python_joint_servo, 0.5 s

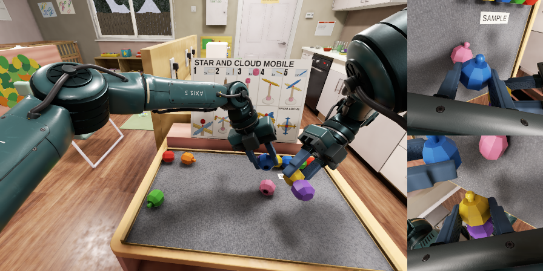R joints 123 -14 146 81 60 103 -55, 453 -174 124, -39 62 -67, 12 -69 -71, 40. L joints 107 3 -112 65 -42 57 37, 512 -120 116, -7 -51 -86, -17 -84 51, 40. Torso joints 284. Base. Camera 119 9 435, 85 9 -53, 11 -99 0
right.servo_j([2.148, -0.249, 2.554, 1.409, 1.039, 1.795, -0.957])
right.gripper.move(0.040)
left.servo_j([1.864, 0.046, -1.947, 1.136, -0.732, 0.999, 0.649])
left.gripper.move(0.040)
torso.move(0.284)
base.move(0.000, 0.000, 0.000)

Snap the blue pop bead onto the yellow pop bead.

right.gripper.move(0.026)
left.servo_j([1.779, 0.071, -1.884, 1.166, -0.636, 0.785, 0.833])
left.gripper.move(0.026)
